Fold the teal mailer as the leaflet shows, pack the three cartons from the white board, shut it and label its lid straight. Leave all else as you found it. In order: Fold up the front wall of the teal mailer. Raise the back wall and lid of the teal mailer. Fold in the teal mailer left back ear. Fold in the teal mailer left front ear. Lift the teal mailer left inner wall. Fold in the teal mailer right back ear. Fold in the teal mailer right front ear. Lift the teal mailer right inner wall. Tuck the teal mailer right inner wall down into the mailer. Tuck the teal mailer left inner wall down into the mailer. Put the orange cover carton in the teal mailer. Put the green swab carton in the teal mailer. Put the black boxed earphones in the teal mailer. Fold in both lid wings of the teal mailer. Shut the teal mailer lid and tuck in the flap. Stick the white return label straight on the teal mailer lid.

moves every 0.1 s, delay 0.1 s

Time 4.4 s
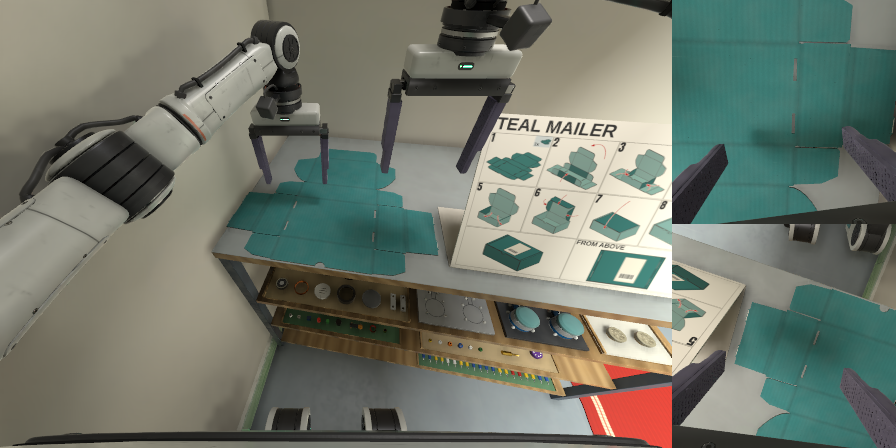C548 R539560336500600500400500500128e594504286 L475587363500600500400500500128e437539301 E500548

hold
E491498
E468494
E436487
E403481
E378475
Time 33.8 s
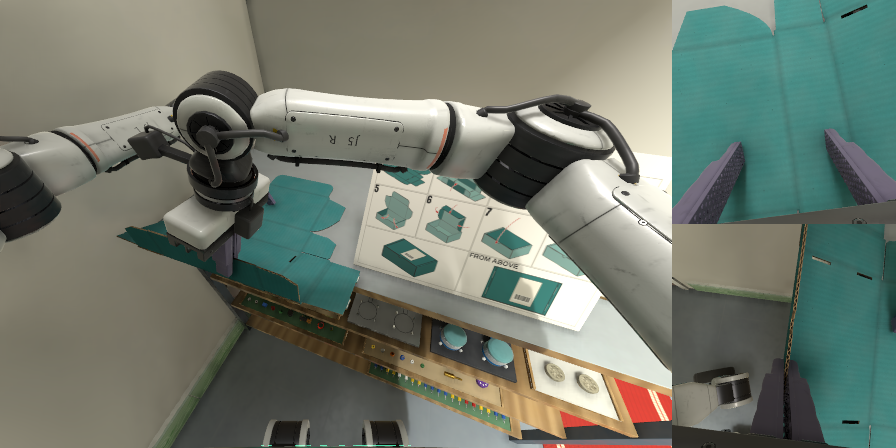C546 R452584302468595501533510594003e549529300 L450605358539591486467500406090e407538294 E500546

R514467541494501503500
R515475544495501502500
R514483544495501502500
R513490539496502502500
R510496532498502501500
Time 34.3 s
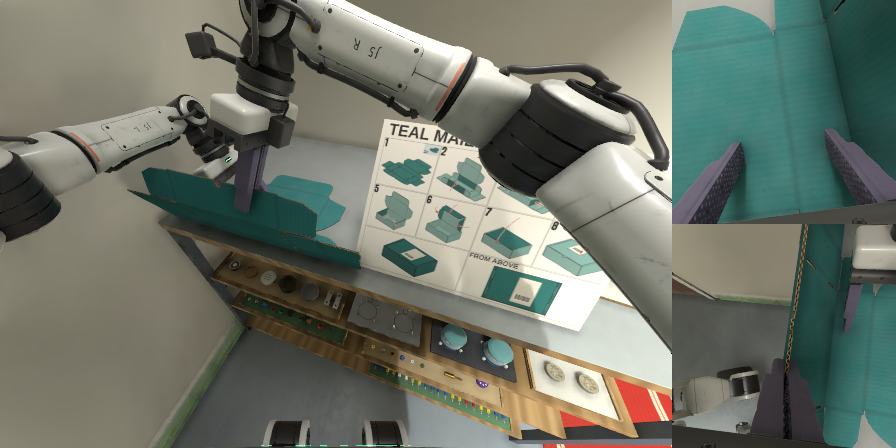C546 R460565324463592485531528591003e548525300 L450605358539591486468500405090e407538294 E500546

R506499520
R501502505
R493506484505502499500
R486512464508501498500 L499507500
R482522454509501498500 L496496499
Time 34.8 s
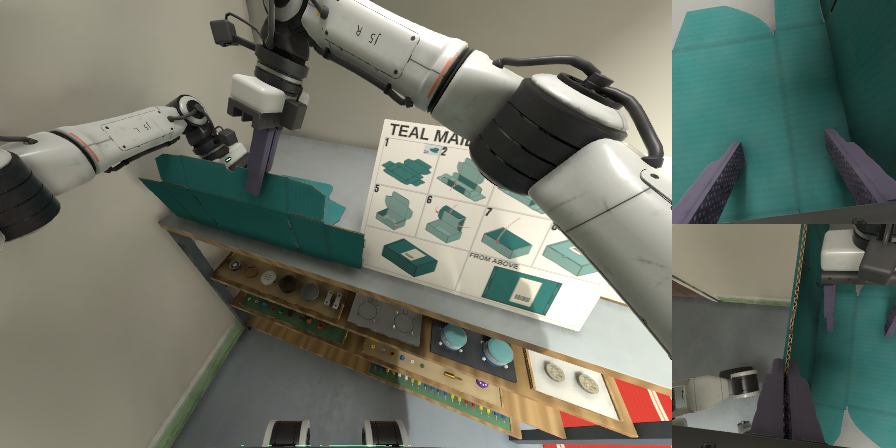C546 R462563330462591483531530590003e547524299 L450605358539591486468500405090e407538294 E500546

R482532453508501497500 L494482499
R484539456507500497500 L493470500501501500500
R486543461508499497500 L494466499
R490549470507499497500 L493467500500499500500
R492550478506499498500 L492469500500497499500
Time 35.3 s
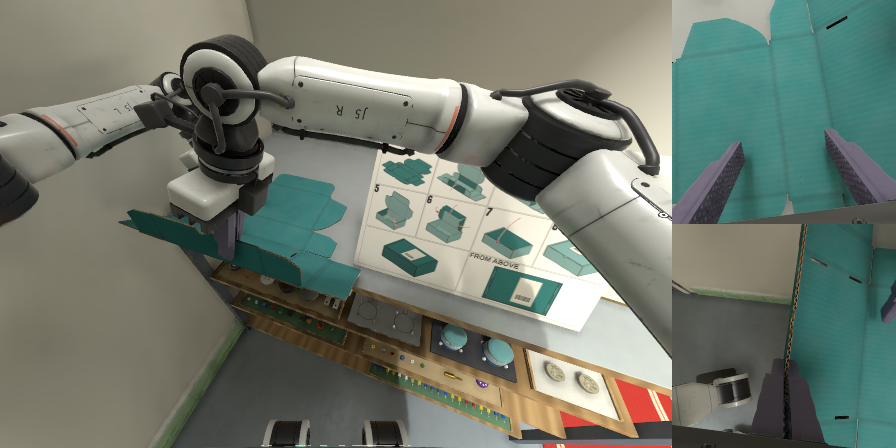C546 R454579307467594500534512593003e549527300 L447596357539591487467500406090e405532293 E500546

R496541486501499499500 L489471501500493498500
R497529492494499502500 L487473503500487497500
R499517499479500507500 L486479505500483496500
R499508503465501512500 L486485506500482495500
R500505505460500514500 L487490506500481495500
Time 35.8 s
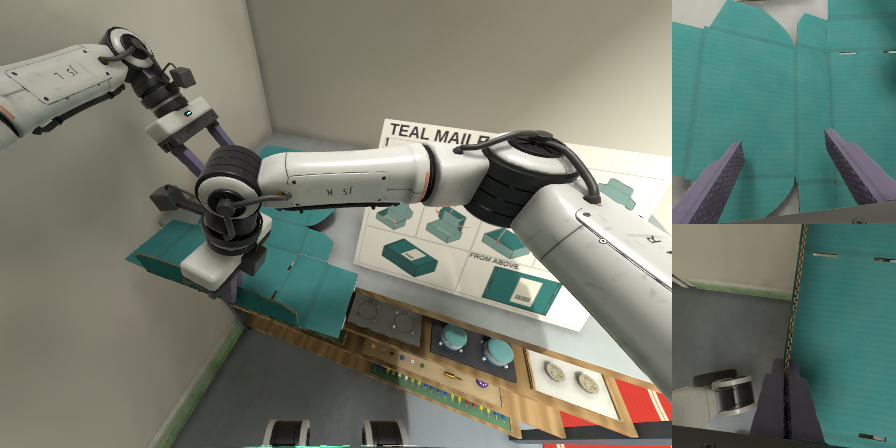C546 R450600298465594494532518593003e549539301 L441579359544590495485502401090e399527289 E500546

R500505505462500513500 L488492506500481495500
R500504504468501511500 L488493506500482495500e481498483
R501504503476501508500 L489494507500482494500e482499483
R500502501487500505500 L490497507501481494500e481501483
R500502500498500501500 L490498508502481494500
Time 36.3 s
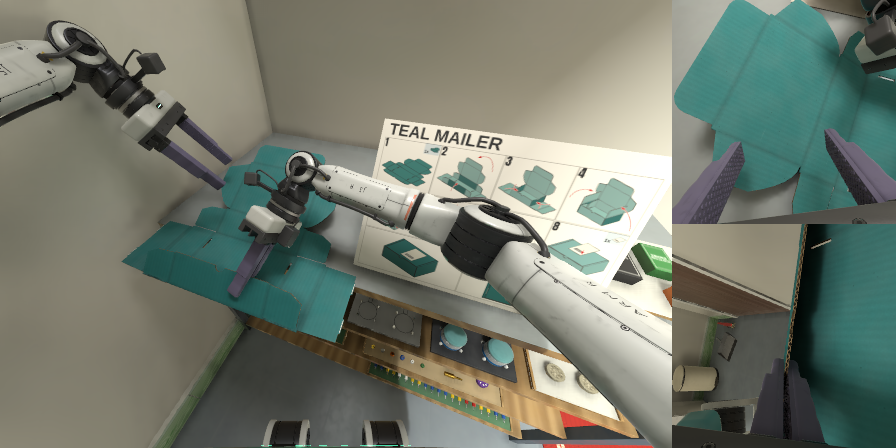C546 R451602300447562442522576562003e548560297 L434574362552585512521501402090e387526280 E500546

R501501498514500495500 L491500509503482493500
R502498496529500489500 L493503509503483492500
R505495494539500486500 L495506510504483492500
R509495492543500484500e501445507 L497508511505483491500
R514497492543499484500e487445501 L497510512506484491500
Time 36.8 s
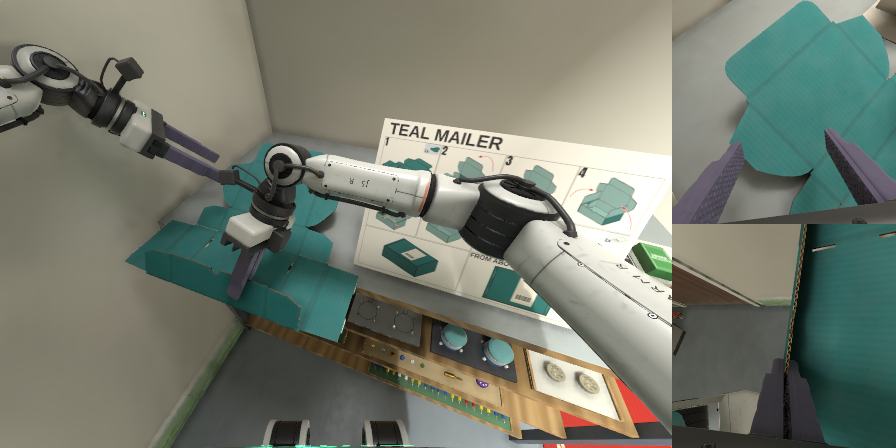C546 R452601299457585471530544585003e553548300 L430575367554576535553501415090e378529270 E500546

R517499492539499485500e477450496 L498511512506485492500e490511487
R518501492532499487500e472462492 L500518511503491495500e496506496
R517500493525500490500e472473491 L503522510502497498500
R514502496516500493500 L503518507
R510500499507500496500 L501506502500500500500
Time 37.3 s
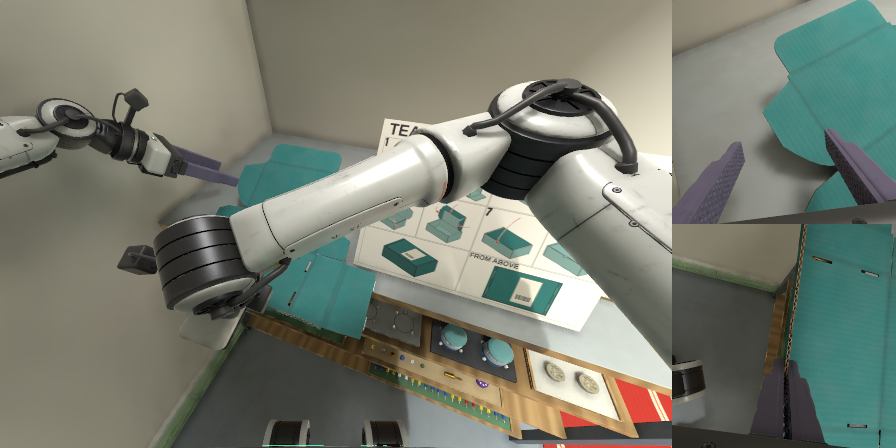C546 R460600295479591535532472591003e543524298 L430584373553567552570500429090e374534266 E500546

R506500499 L500499500
hold
R500501500500501499500
hold
hold
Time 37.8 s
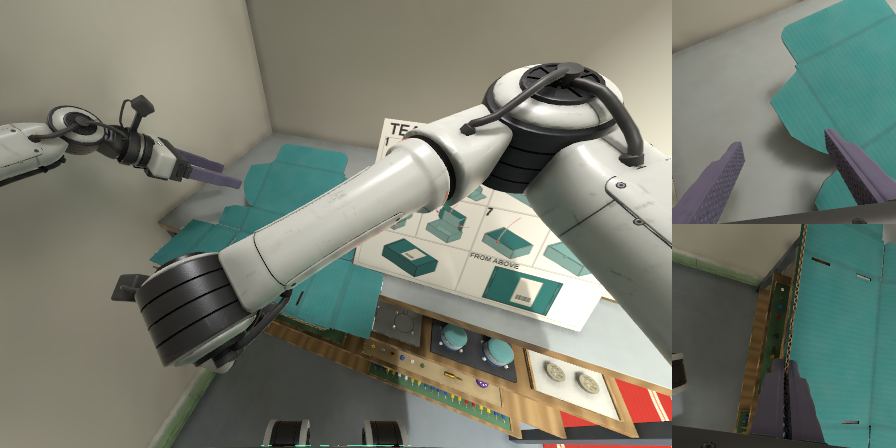C546 R463600294482589542531465588003e541522297 L430585374553567552570500429090e375535266 E500546

hold
hold
R500501499
hold
R501501499500500499500
hold
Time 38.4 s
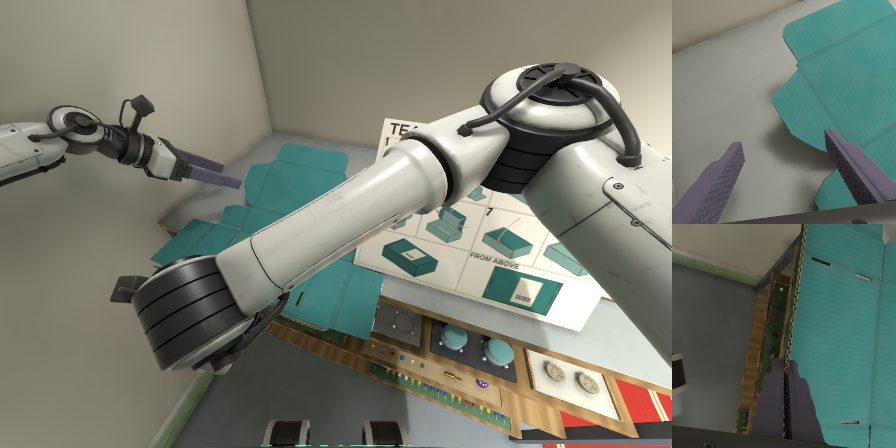C546 R463600294482589542531464588003e541522297 L430585374553567552570500429090e375535266 E500546

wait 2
L500500500500500500460
L500500500500500500460
L500500500500500500460
L500501500500500500460
L500501500500500500460
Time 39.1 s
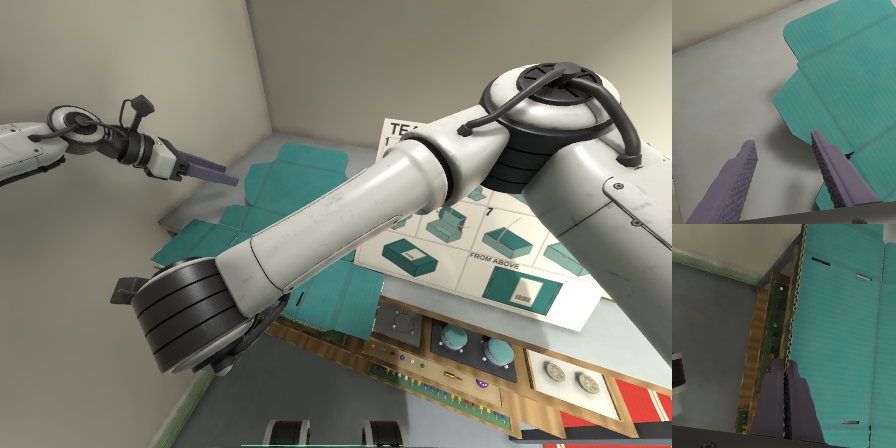C546 R463601294482589542531464588003e541522297 L430585374553567552570500429050e375535266 E500546

L500500500500500500460
L500500500500500500478
hold
L500505503
L502515507502500498500
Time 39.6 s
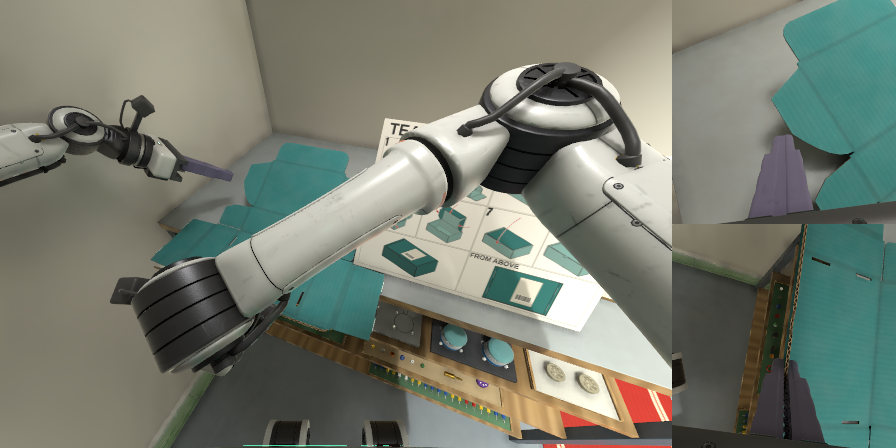C546 R463601294482589542531464588003e541522297 L430585374553567552570500429000e375535266 E500546

L504522511503501497500
L504523511503501497500
L505521512503502497500
L507521512503503497500
L511517512502506498500
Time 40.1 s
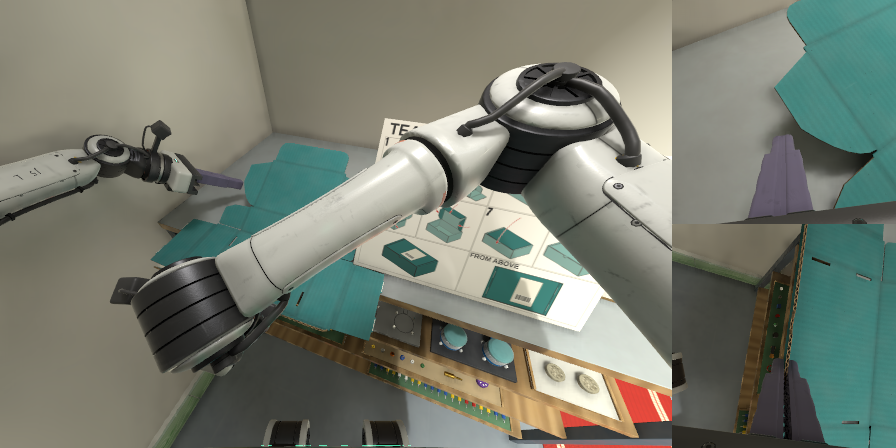C546 R463600294482589542531464588003e541522297 L432597380558561553568500426000e378542270 E500546

L517510512502511498500
L522506511502514497500
L524504511502515497500
L518502508502511498500
L509501503501505500500
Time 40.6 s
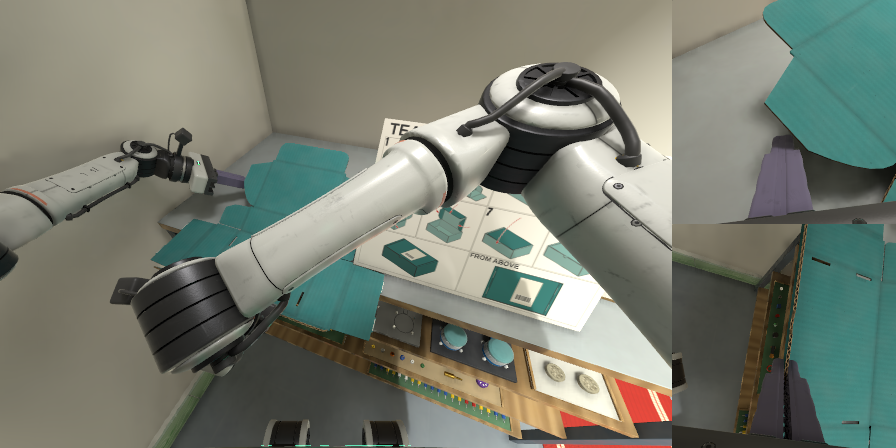C546 R463601294482589542531464588003e541522297 L443601386572556540549499413000e392551283 E500546

L501500501
hold
hold
R500500500500500500531
hold
hold
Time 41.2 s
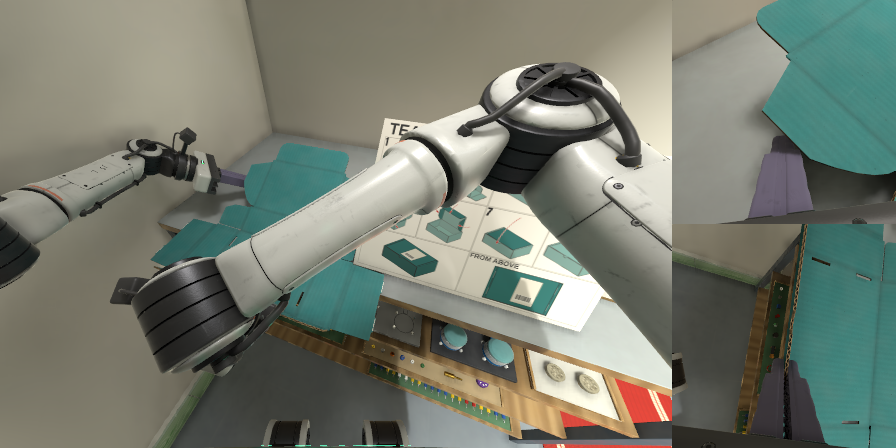C546 R463600294482589542531464588003e541522297 L444601386573556539547500412000e395551286 E500546

hold
hold
hold
R502489498
R506468494
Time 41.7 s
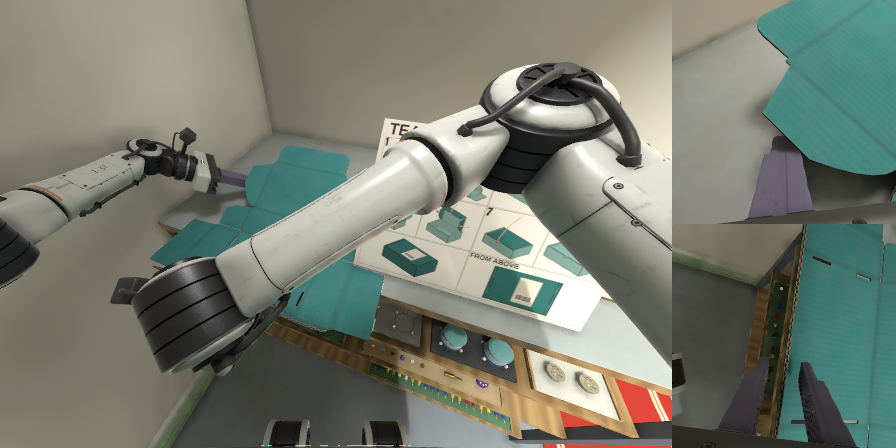C546 R463601294482589542531464588034e541522297 L444601386573556539547500412000e395551286 E500546

R515458498499504501500
R526463507497511503500
R534474517495518505500
R540485523495522507500
R544495524494525507500
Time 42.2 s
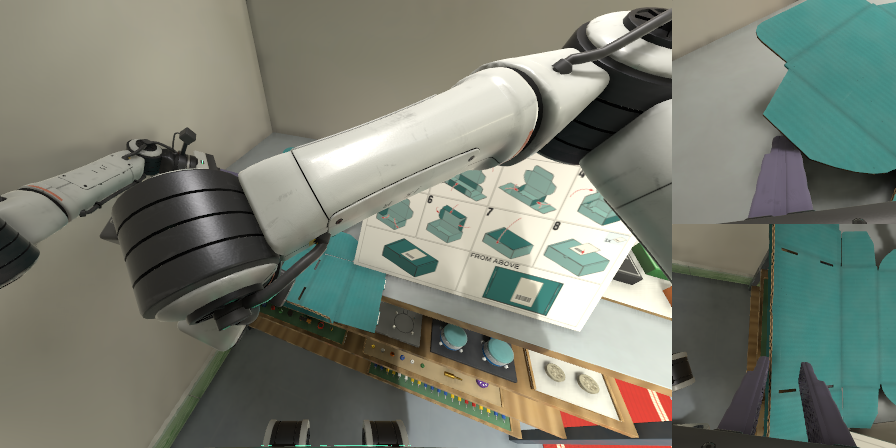C546 R473583296484590541546470584034e553515297 L444601386573556539547500412000e395551286 E500546

R547505520494526507500
R548511516494525507500
R548514513494525507500
R547518512494525507500e545513490
R544523512494525507500
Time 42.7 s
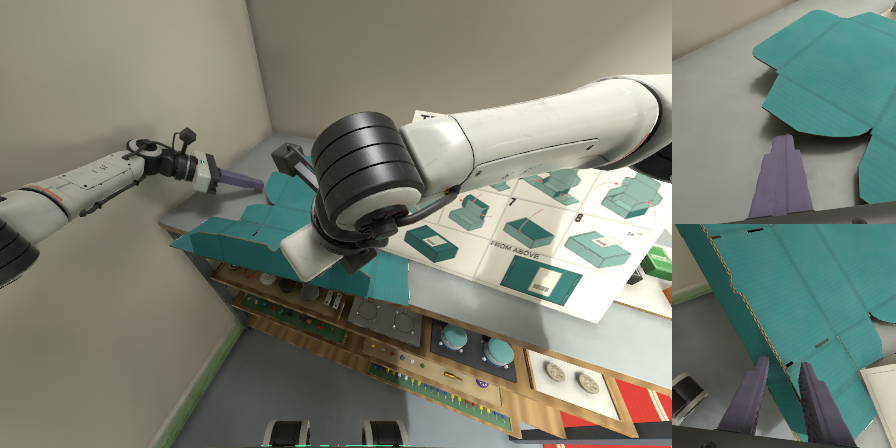C546 R496584306488592537580487559034e580520297 L444601386573556539547500412000e395551286 E500546

R536532510495521505500
R522542506497513503500
R511540503498507501500
R505535497
R501530496
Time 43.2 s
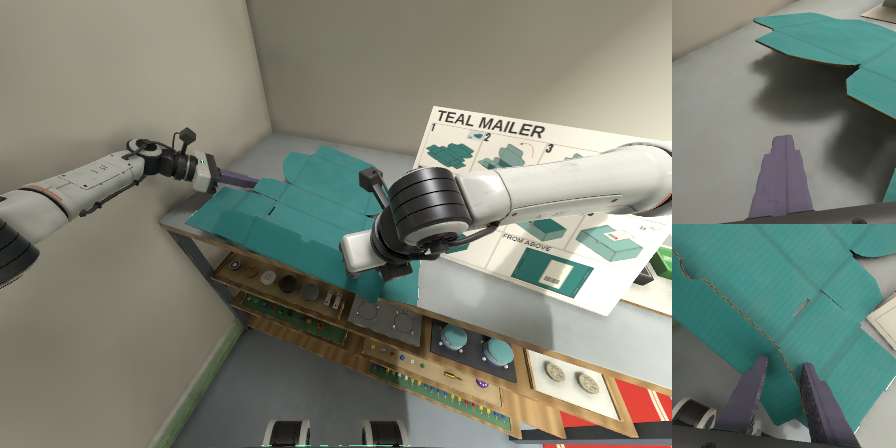C546 R514600312489593535596501527037e596531292 L444601386573556539547500412000e395551286 E500546

R501533496
R500502502500500500507
hold
hold
hold
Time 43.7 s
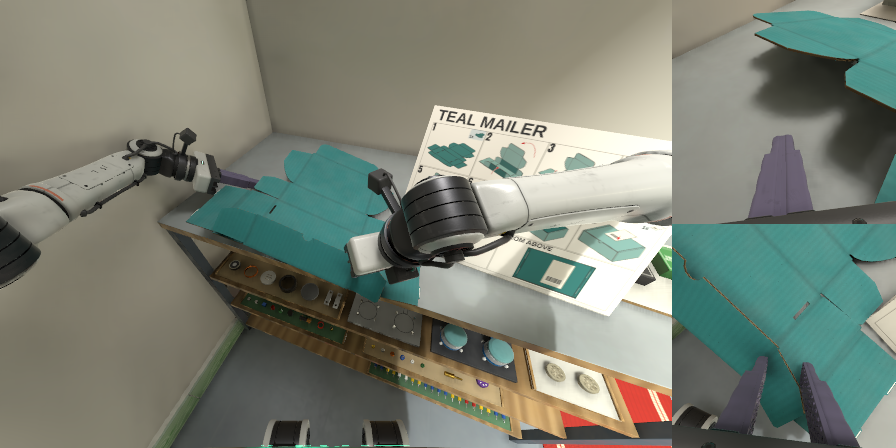C546 R515599312486592537596503528037e599532291 L444602386573556539547500412000e396551286 E500546

hold
R499504501
R499503500
R499502500
R499501500
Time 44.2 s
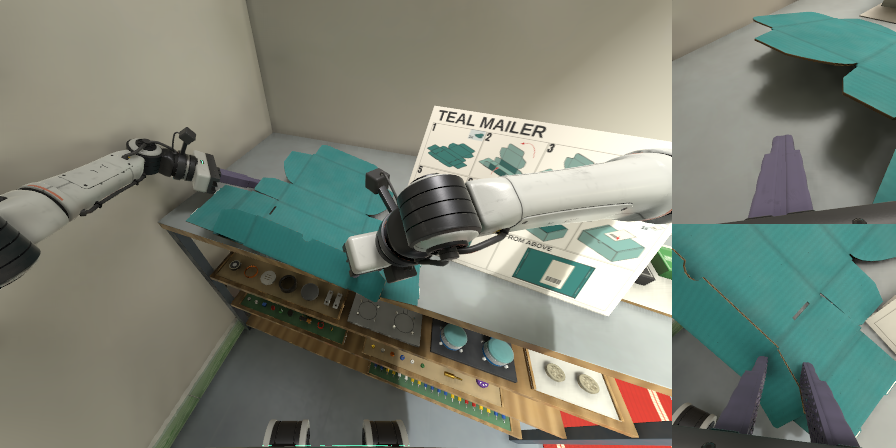C546 R514599312487592537596502528037e598532291 L444601386573556539547500412000e396551286 E500546

hold
R500500501
R500499501
hold
hold
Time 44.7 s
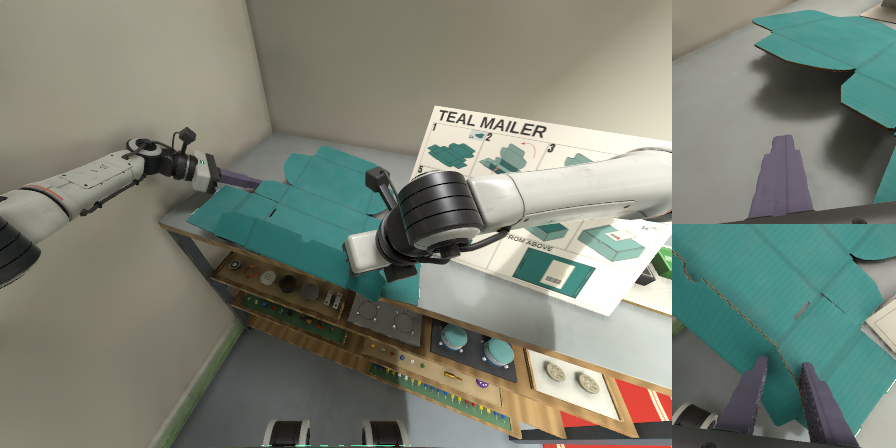C546 R514599312487592537596502528036e598531291 L444601386573556539547500412000e396551286 E500546

R499501501500500500507
R499501501500500500540
R499501501500500499540
R499501501500500499540
R499501500500500500538
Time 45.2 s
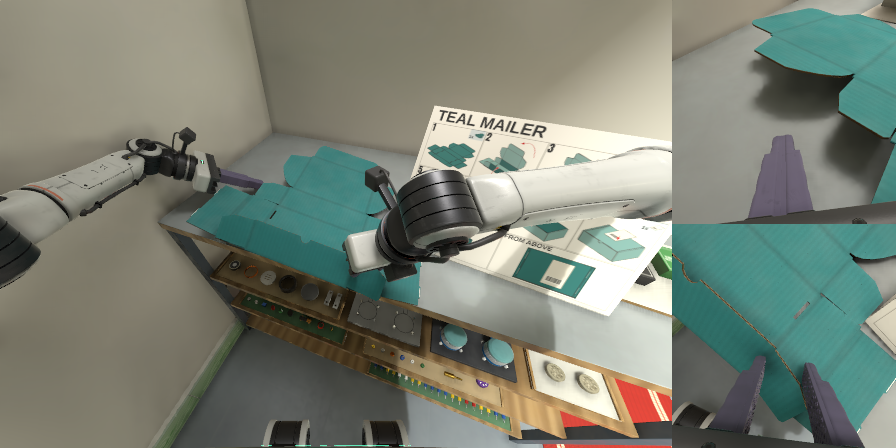C546 R514599312487592537596502528042e598531291 L444601386573556539547500412000e396551286 E500546

hold
hold
R498500500500499499500
R493499494499492498500
R487499487498484497500
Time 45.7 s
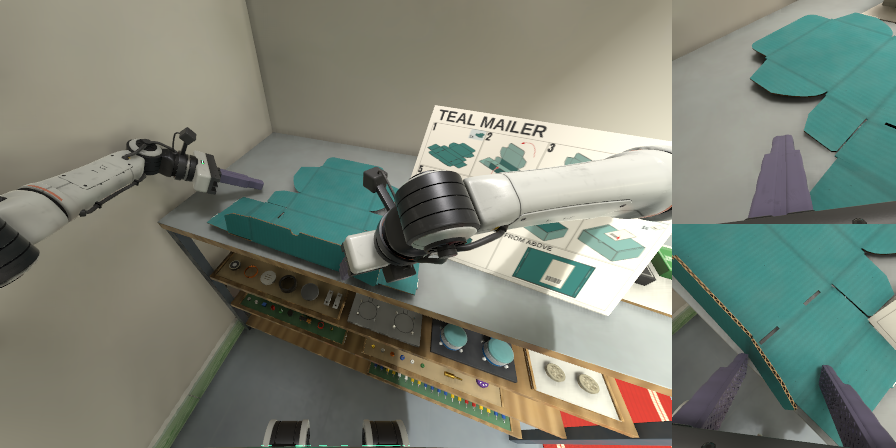C546 R514599311487592536595501530080e597531291 L444601386573556539547500412000e395551286 E500546

R481498484498474497500
R477498485498467498500
R473499492498463499500e492500503
R469500500498462499500e486499506
R465500507498465498500e479501510
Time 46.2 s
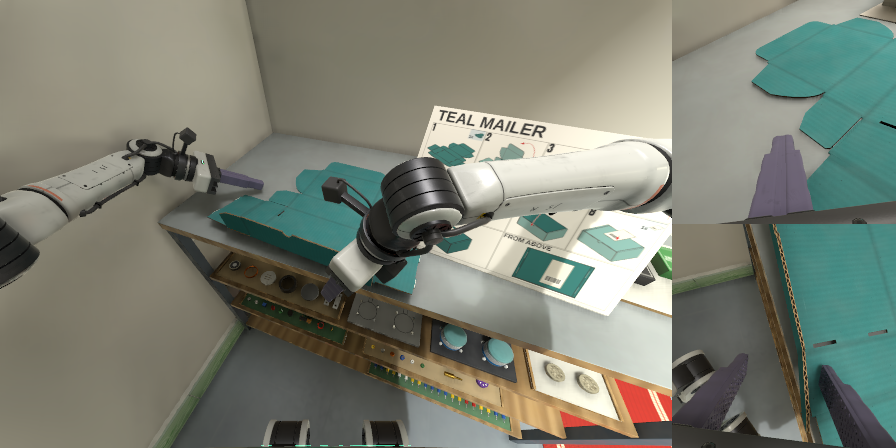C546 R501598305475594521564499577080e594531293 L444601386573556539547500412000e395551286 E500546

R466500510499471498500
R479500507499483500500
R494500503
R500500501
R500500500501500500500
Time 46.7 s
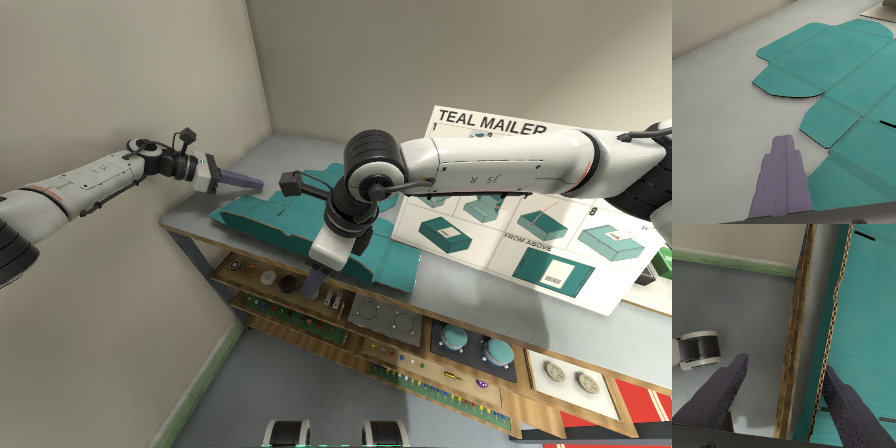C546 R490598308471595510534501594080e584532297 L444601386573556539547500412000e395551286 E500546

hold
R501500501500500500460
R502500505500502500460
R502499510500503500460
R503499512501503500460
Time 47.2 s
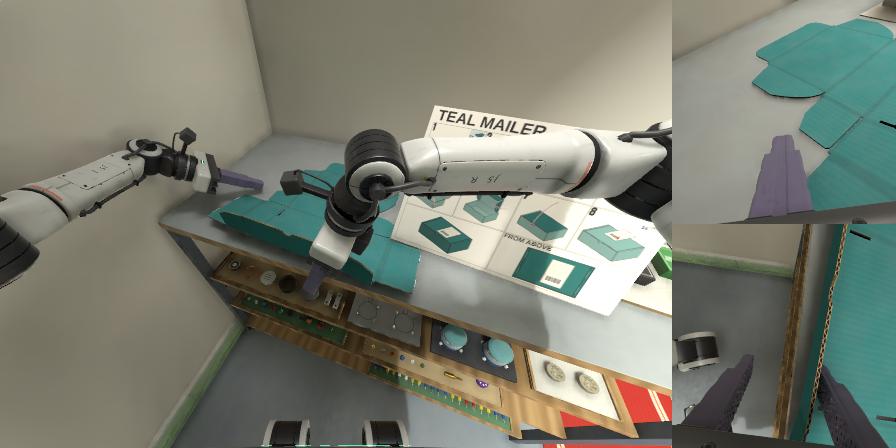C546 R490598310471595511535500594057e585532297 L444601386573556539547500412000e395551286 E500546

R503499512501504500460
R503500512500504500460
R502500511500503500500
R501500506 L499499503500498500500
L498498505500496500500
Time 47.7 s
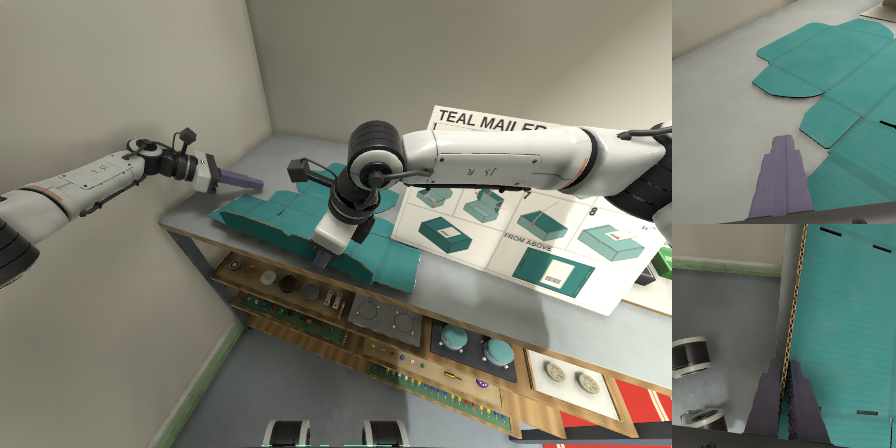C546 R492598316472595513541500591002e585532297 L444601386573556539548500412000e395551286 E500546

R500507499 L497498506500495500500
R499514499 L496498507500495500500
R499516498 L497499507500495500500
R499513497 L497499506500494500500
R498508493500499500500 L497498506500494500500
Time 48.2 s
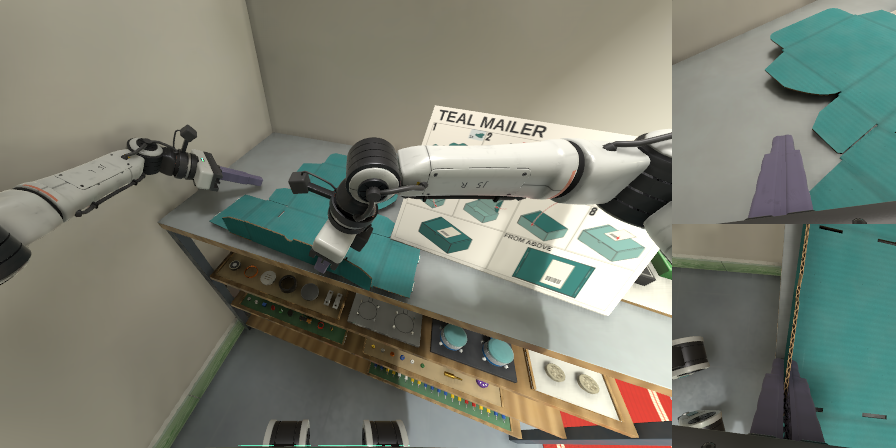C546 R492603315472595513541499591003e585534297 L442600390569556546556500417000e394551285 E500546

R496503488500498500500 L498498506500495500500
R493501485500497501500 L498499507500495500500
R490500484499496501500 L497499507500495500500
R487500487499496500500 L497499506500495500500
R484500491500497500500 L497499506500495500500
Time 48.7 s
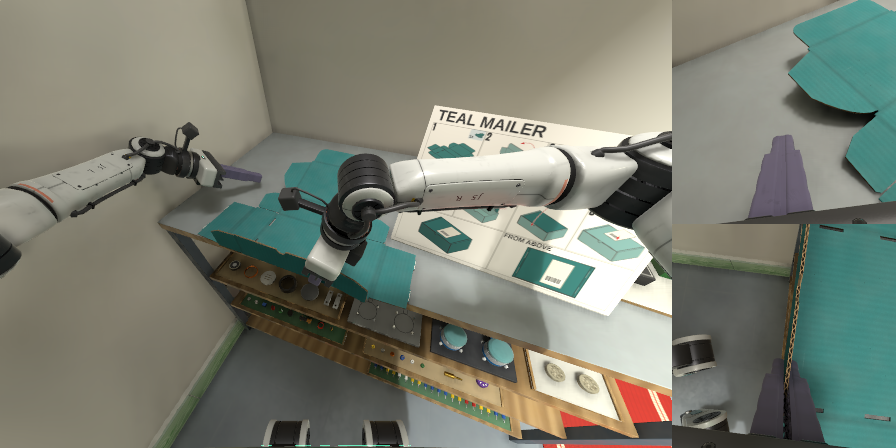C546 R488604309472595512536499593003e583535298 L441599394564556553564500423000e393550284 E500546

R483500495 L497500506500495500500
R482500499500499500500 L498501506500495500500
R483500502 L499504504
R485500503 L501507502500499500500
R491500502 L501506500
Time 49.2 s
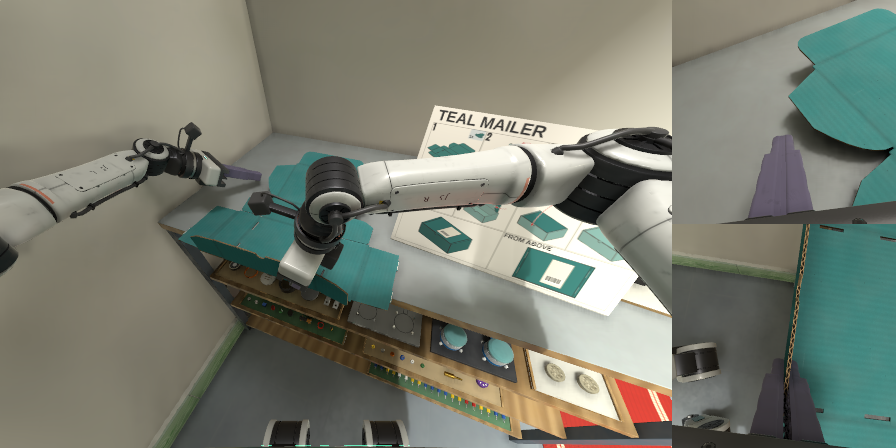C546 R479605307472595511534499594003e574536300 L440601396560556557569500428000e392549284 E500546

hold
hold
R500500500
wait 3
R500500501
hold
hold
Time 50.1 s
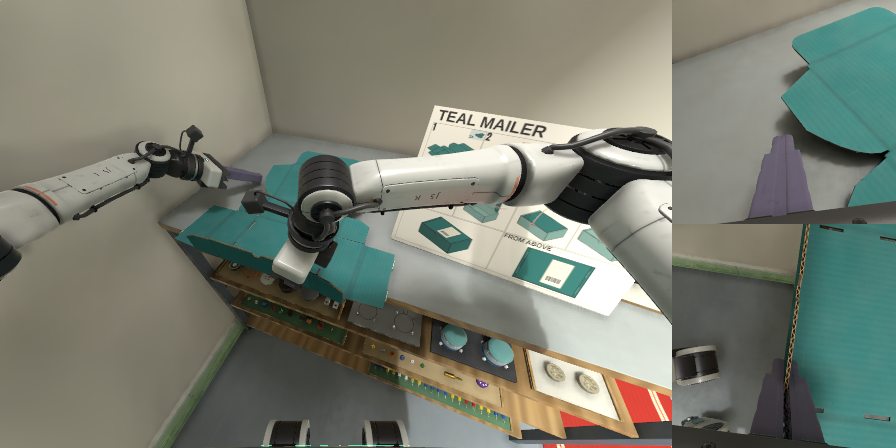C546 R477604308472595511534499594003e571536300 L440602396560556557570500428000e393550284 E500546

hold
R500500500500499501500 L499500500 B500500499
R499500500 L498500499500499500500 B500500497
R498500499 L497500499 B500500494
R497500499499499500500 L495500499 B500500492
R496500499 L492500498500499500500 B500500489
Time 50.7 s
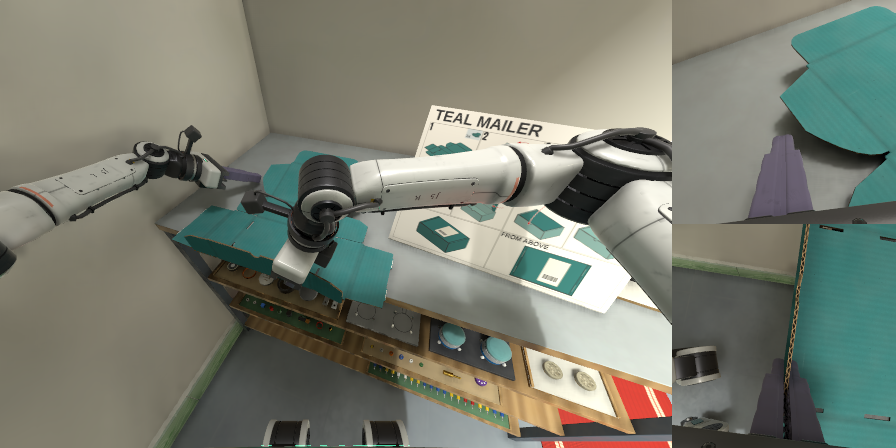C546 R477604308471595511533499595003e571536301 L439601396559556558570500429000e391550283 E500546

R495500499500499500500 L489500496500498500500 B500500486
R494500498500498500500 L487500495500498500500 B500500484
R492500498500497500500 L484500494500497500500 B500500482
R489500497500497500500 L481500493500497500500 B500500481
R488500497500497500500 L479500492500497500500 B500500479
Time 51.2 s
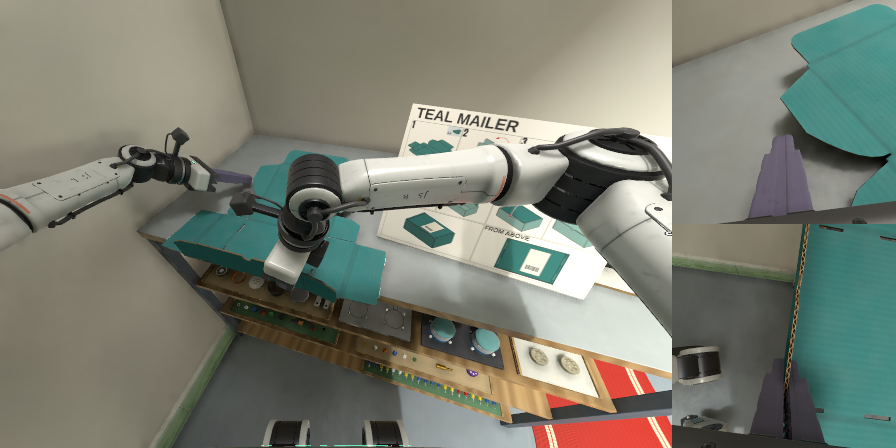C546 R474604307471595509529500596003e568536301 L433601394557556560573500432000e387549279 E500546

R488500496500497500500 L477500491500496500500 B500500478
R488500496500497500500 L476500490500496500500 B500500478
R487500496500496500500 L474500489500496500500 B500500478
R486500495500496500500 L473500488500496500500 B500500478
R486500495500496500500 L474500488500496500500 B500500479
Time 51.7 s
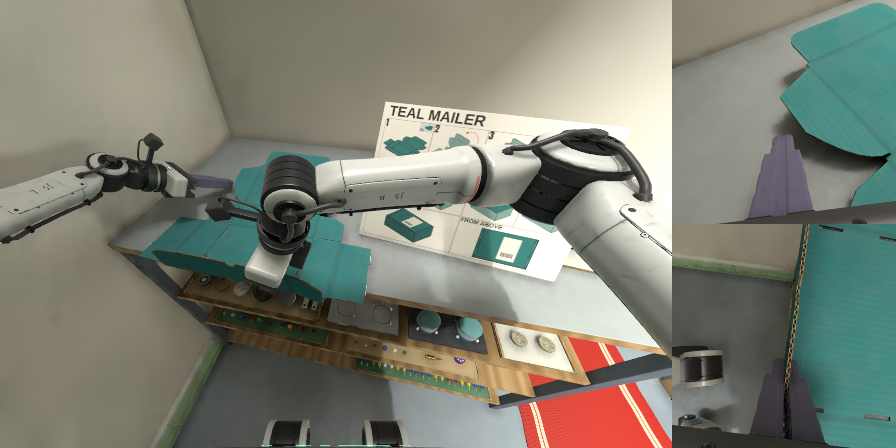C546 R467604305470595507522499598003e562537301 L420602388552556564578500437000e380549272 E500546

R486500494500496500500 L475500488500496500500 B500500480
R487500494500496500500 L476500487500496500500 B500500481
R488501495500496500500 L477500487500496500500 B500500483
R488501495499497500500 L478500488500497500500 B500500485
R489500495499497500500 L480500489500497500500e492495487 B500500487
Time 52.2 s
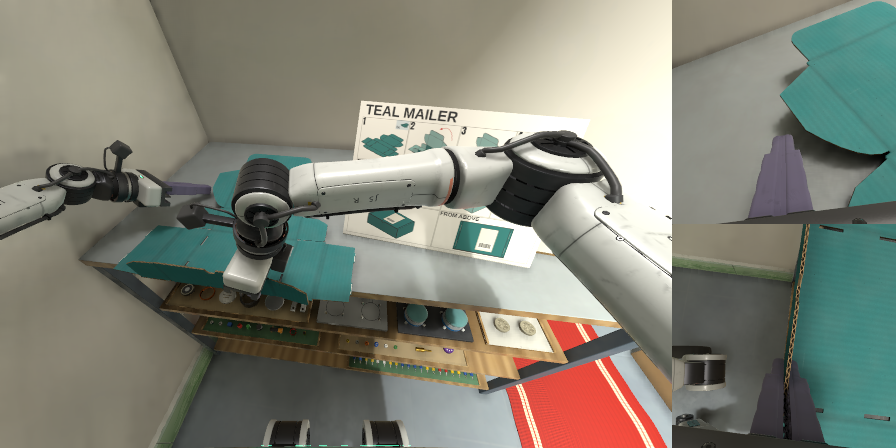C546 R459604302470595505514499599003e554537301 L405601381546556569583500444000e372547261 E500546

R491500495500497500500 L483500490500497500500e493495488 B500500489
R493500496500497500500 L486500492500498500500e495497490 B500500492
R494500497 L488501493500498500500 B500500496
R494500497500498500500 L490500494
R495500497 L492500495500499500500
